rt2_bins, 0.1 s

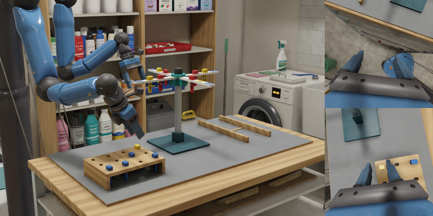R 531 -351 129, 36 37 -86, 71 -71 -1, 42. L 422 196 197, 36 -16 -92, -60 -80 -9, 84. Base. Camera 843 -1802 612, -14 96 -26, 99 15 0

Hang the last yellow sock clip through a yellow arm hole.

0 129 127 125 127 128 128 141 128 128 128 128 128 128 26 128 128 128
